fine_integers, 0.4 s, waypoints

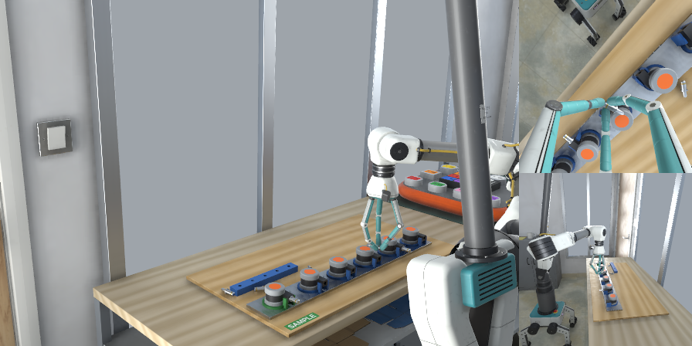R 510 -269 97, -2 0 -100, 95 31 -2, 7, tips 0 -8 198, 9 5 199, -9 6 199. Base. Camera -499 914 742, 77 -58 -28, -60 -80 1
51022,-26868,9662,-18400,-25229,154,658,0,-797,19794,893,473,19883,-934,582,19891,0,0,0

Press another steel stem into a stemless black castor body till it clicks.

48835,-30305,4928,-21196,-22934,300,0,0,74,19495,-696,-165,19277,748,-145,19196,11,3,-3
